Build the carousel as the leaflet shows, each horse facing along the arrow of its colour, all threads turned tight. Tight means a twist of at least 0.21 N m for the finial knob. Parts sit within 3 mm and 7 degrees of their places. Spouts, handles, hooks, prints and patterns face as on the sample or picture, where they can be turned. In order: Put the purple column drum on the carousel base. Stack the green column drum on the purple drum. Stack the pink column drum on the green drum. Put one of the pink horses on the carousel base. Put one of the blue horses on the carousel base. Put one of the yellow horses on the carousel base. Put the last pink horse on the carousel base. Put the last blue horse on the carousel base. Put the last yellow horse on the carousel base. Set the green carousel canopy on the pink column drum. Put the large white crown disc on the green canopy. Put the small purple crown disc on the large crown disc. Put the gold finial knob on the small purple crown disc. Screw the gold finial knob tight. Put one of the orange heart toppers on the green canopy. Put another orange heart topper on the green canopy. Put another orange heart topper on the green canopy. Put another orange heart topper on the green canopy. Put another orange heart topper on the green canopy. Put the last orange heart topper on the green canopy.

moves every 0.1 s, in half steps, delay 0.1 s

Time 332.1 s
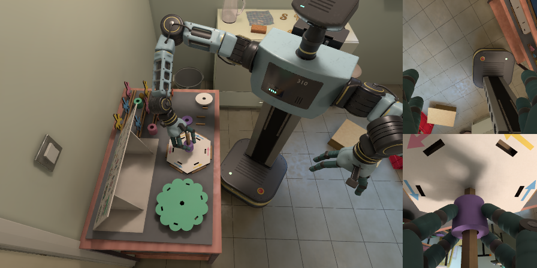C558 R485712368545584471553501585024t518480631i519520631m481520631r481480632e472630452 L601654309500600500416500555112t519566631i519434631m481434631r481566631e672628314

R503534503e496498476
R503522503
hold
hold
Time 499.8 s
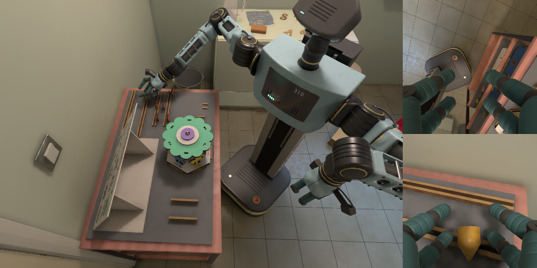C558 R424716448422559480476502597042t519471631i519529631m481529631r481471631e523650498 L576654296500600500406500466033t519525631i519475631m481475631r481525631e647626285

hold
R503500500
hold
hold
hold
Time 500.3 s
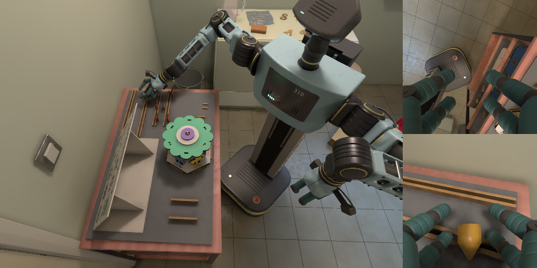C558 R424718447422559480476502597042t519471631i519529631m481529631r481471631e524652498 L576654296500600500406500466033t519525631i519475631m481475631r481525631e647626285

hold
hold
hold
R503498503
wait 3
Rt500506500i500494500m500494500r500506500
Rt500512500i500488500m500488500r500512500
Rt500512500i500488500m500488500r500513500
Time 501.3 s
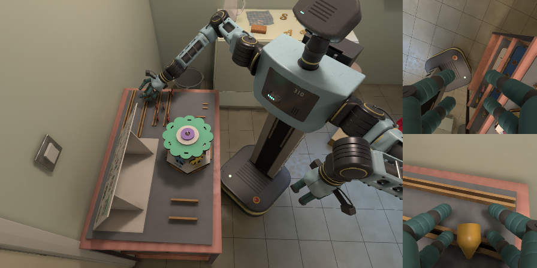C558 R424718448422559480476502597037t519474631i519527631m481527631r481473631e524652498 L576654296500600500406500466033t519525631i519475631m481475631r481525631e647626285

Rt500502499i500496499m500496499r500504499
Rt500502499i500495498m500493498r500507498
Rt500501499i500496498r500507497
Rt500505499i500494499m500491498r500509498
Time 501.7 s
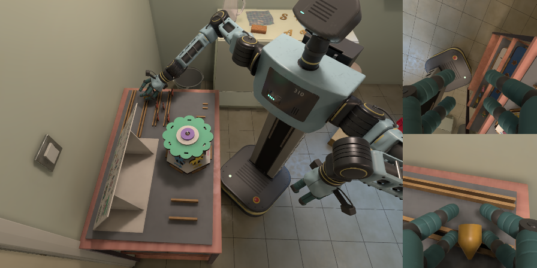C558 R424718448422559480476502597021t519481631i519518630m481521631r481479631e524652498 L576654296500600500406500466033t519525631i519475631m481475631r481525631e647626285

Rr500509498
hold
hold
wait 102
R503480500e508502503
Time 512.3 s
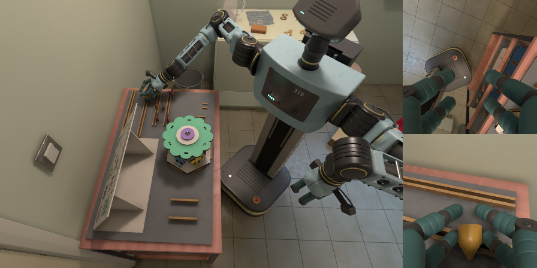C558 R424718448422559480476502597012t519485630i519513630m481521631r481479632e524652498 L576654296500600500406500466033t519525631i519475631m481475631r481525631e647626285

R503460500e511488506
R510442499500502497500
R520434495501502493500
R536440485504504482500
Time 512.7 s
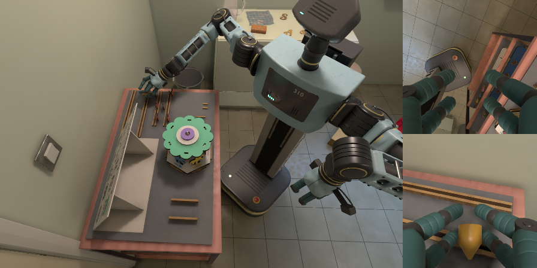C558 R425712448422560480477502597012t519485630i519513630m481521631r481479632e525650499 L576654296500600500406500466033t519525631i519475631m481475631r481525631e647626285

R551452478506508472500
R567470471509510458500
R581484466511514445500
R594498461512516432500e463476488
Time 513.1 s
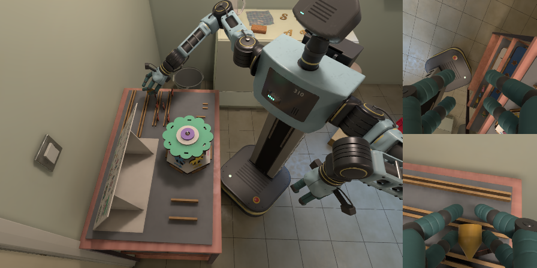C558 R433705445432572486482502598012t519485630i519513630m481521631r481479632e526641500 L576654296500600500406500466033t519525631i519475631m481475631r481525631e647626285

R602506459512518424500
R605512459511518420500
R604514457508518419500
R597520462507518427500
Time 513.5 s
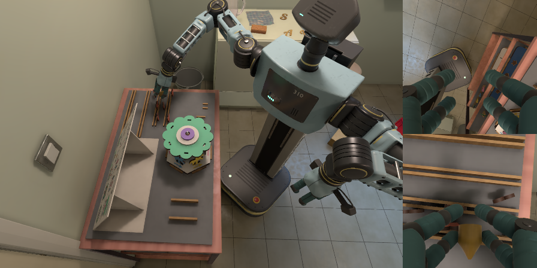C558 R449706438465594496493502600012t519485630i519513630m481521631r481479632e519638497 L576654296500600500406500466033t519525631i519475631m481475631r481525631e647627285

R587528466505516436500
R574542473503512449500
R560556478500510460500
R541560485500506475500
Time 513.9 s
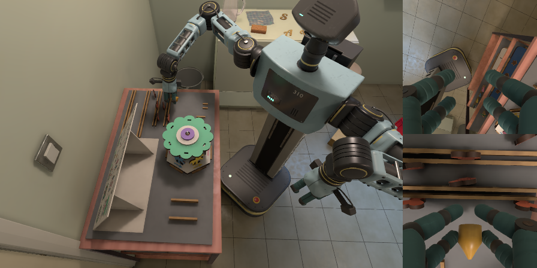C558 R463712433499600500501500600012t519485630i519513630m481521631r481479632e510639493 L576654296500600500406500466033t519525631i519475631m481475631r481525631e647627285

R526558492500504483500
R514540497
hold
hold
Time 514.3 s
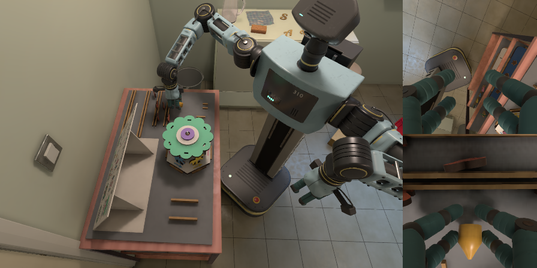C558 R467720431508600500504500600012t519485630i519513630m481521631r481479632e505640490 L576654296500600500406500466033t519525631i519475631m481475631r481525631e647627285

R503500500
hold
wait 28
R501504501
R500510500t500499500i500501500m500493498r500507498
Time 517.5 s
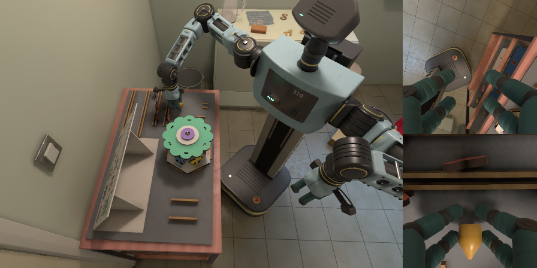C558 R468721431508600500504500600012t519485630i519513630m481521631r481479632e505640490 L576654296500600500406500466033t519525631i519475631m481475631r481525631e647627285

R500514500
R500514500i500502500m500494498r500506498
R499510501
R496506501t500499500i500502500
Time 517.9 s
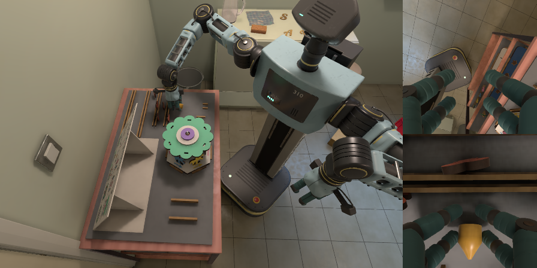C558 R467723431509600500504500600013t519484630i519514630m481521631r481479632e504640489 L576654296500600500406500466033t519525631i519475631m481475631r481525631e647627285

R493504501t500499501m500495499
R492504500r500505499
R492504500
R493504501
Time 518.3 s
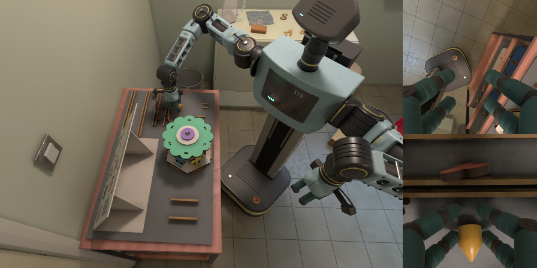C558 R466724431509600500504500600016t519483630i519516630m481521631r481480631e503640489 L576654296500600500406500466033t519525631i519475631m481475631r481525631e647627285

R493504501
R493504501
hold
hold
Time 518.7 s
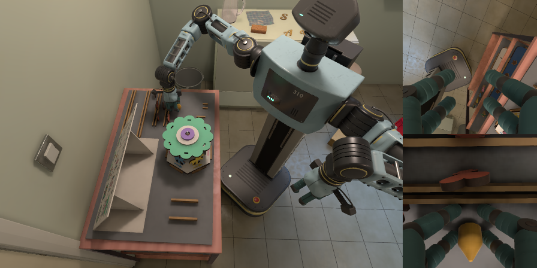C558 R465725431509600500504500600016t519483631i519516630m481521631r481480631e502641488 L576654296500600500406500466033t519525631i519475631m481475631r481525631e647627285

hold
R500500500i500501501
Rt500497500i500504501m500499499r500501499
Rt500491501i500510502m500505500r500495500
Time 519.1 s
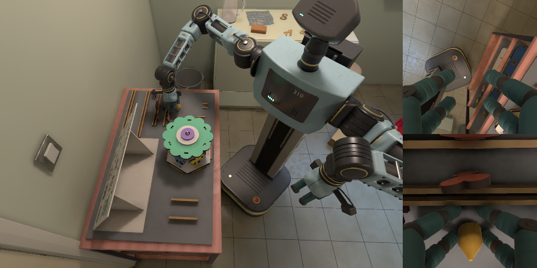C558 R464725431509600500504500600017t519483631i519516630m481521631r481480631e502641488 L576654296500600500406500466033t519525631i519475631m481475631r481525631e647627285

Rt500487501i500513501m500509500r500491500
Rt500488500i500513501m500509500r500491500
Rt500490500i500511500m500506500
Rt500493500i500508500
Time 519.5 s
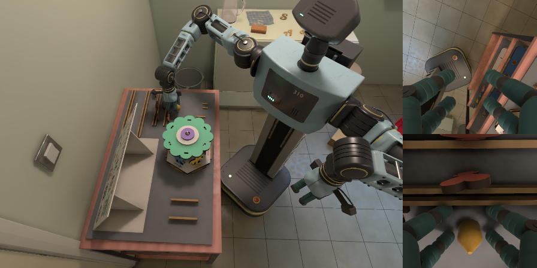C558 R464725431508600500504500600040t518471631i519527631m481528631r481472631e502641488 L576654296500600500406500466033t519525631i519475631m481475631r481525631e647627285

Rt500496500i500506500r500499500
hold
Rt500499500i500501500m500499500r500502500
Rt500503499i500496499m500496499r500504499
hold
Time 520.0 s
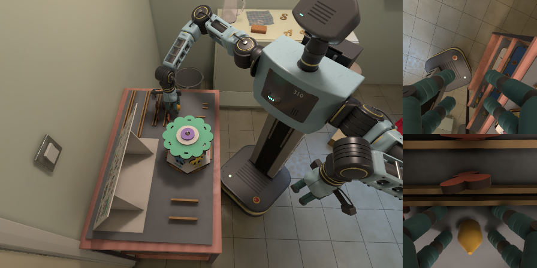C558 R464725431508600500504500600050t518467631i519533631m481530631r481471631e502641488 L576654296500600500406500466033t519525631i519475631m481475631r481525631e647627285

Rt500503500i500495500
Rt500502500i500496500m500499500
hold
R507498501500500503500t500502500i500497500m500498500r500502500
R517496500500500508500
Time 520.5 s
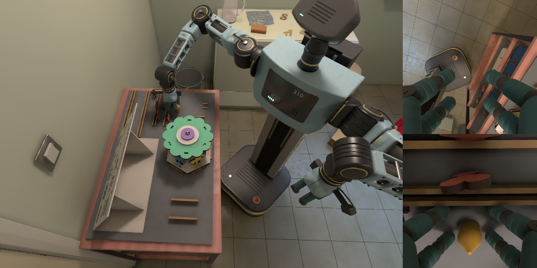C558 R464725431508600500504500600043t518470631i519529631m481526631r481474630e502641488 L576654296500600500406500466033t519525631i519475631m481475631r481525631e647627285

R528494500500500511500t500502500i500497500
R538496499500500511500t500502500m500498500r500502500
R541498499501500510500i500498500
R535500499501500507500i500501501m500502501r500497501e517500512 Le501500499
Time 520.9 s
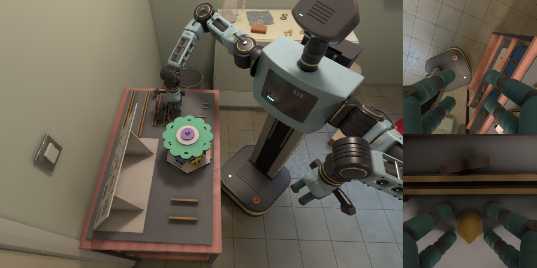C558 R468724431503600500504500600038t518472631i519526631m481524630r481476630e505639490 L576654296500600500406500466033t519525631i519475631m481475631r481525631e647627285

Rr500497501
Ri500502500
Rm500502500
hold
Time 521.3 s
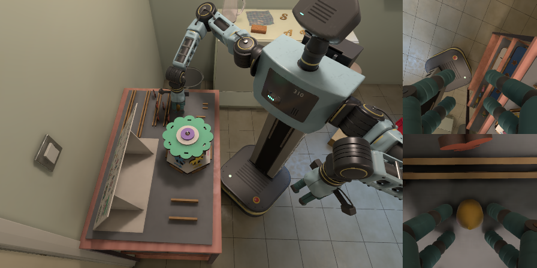C558 R471724431500600501504499600038t518473631i519527631m481526631r481474631e507639491 L576654296500600500406500466033t519525631i519475631m481475631r481525631e647627285

hold
R508498500
R513498499499500501500
R513498499
hold
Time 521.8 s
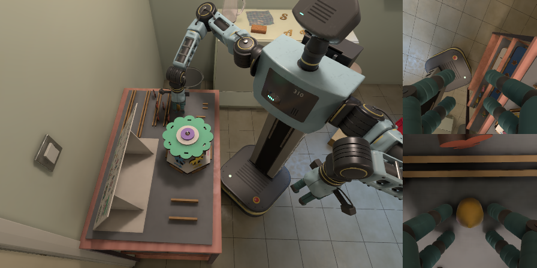C558 R472724431500600500504500600039t518473631i519527631m481527631r481473631e507639492 L576654296500600500406500466033t519525631i519475631m481475631r481525631e647627285

hold
hold
hold
Rt500511500i500488500m500488500r500512500
hold
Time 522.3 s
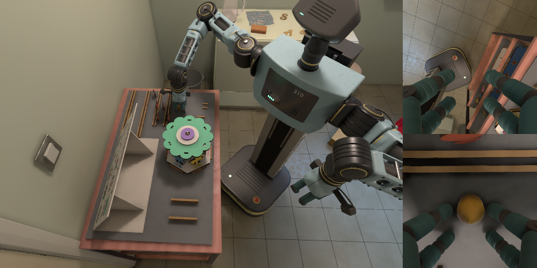C558 R473724431500600500504500600038t518473631i519527631m481527631r481473631e508639492 L576654296500600500406500466033t519525631i519475631m481475631r481525631e647627285

Rt500511500i500488500m500488500r500511500
Rt500505498i500490496m500491496r500509496
Rt500514494i500475489m500480490r500520490
Rt500522488i500463478m500470481r500530480
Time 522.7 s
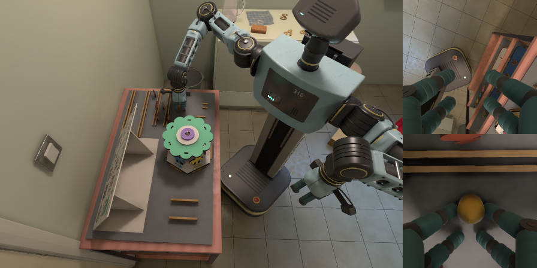C558 R473724431500600500504500600025t518480631i519521632m481513630r481487630e508639492 L576654296500600500406500466033t519525631i519475631m481475631r481525631e647627285

Rt500523489r500526484
Rt500525488i500462478m500477486r500523486
Rm500478486
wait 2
R503482500
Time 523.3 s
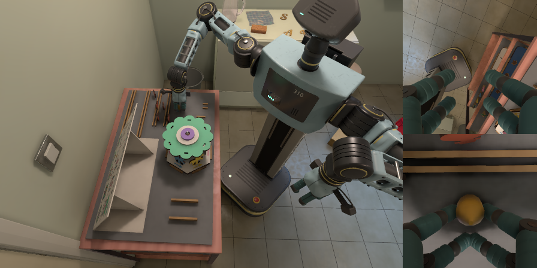C558 R473724431500600500504500600021t518482630i519519631m481505626r481495626e508639492 L576654296500600500406500466033t519525631i519475631m481475631r481525631e647627285

R503460497500496500500
R504430479500476500500
R508408456500452500500
R512396435500426500500
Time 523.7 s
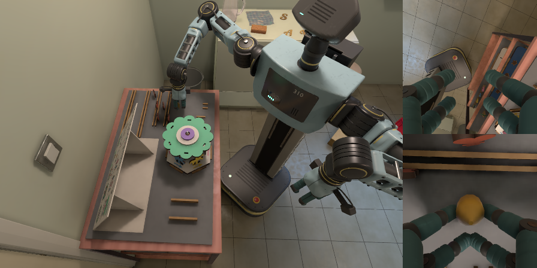C558 R473717429500600500497500600021t518482630i519519631m481505626r481495626e509639493 L576654296500600500406500466033t519525631i519475631m481475631r481525631e647627285

R514392422500406500500
R514396420500394500500
R514400420500390500500
R514406422500388500500
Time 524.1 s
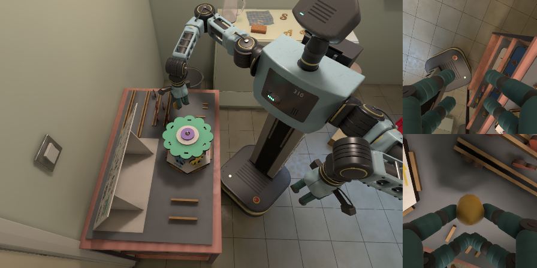C558 R475701417500600500449500586021t518482630i519519631m481505626r481495626e504639489 L576654296500600500406500466033t519525631i519475631m481475631r481525631e647627285

R514412425501388499500
R515424427501388499500
R514436428500388500500
R514450428500386500500
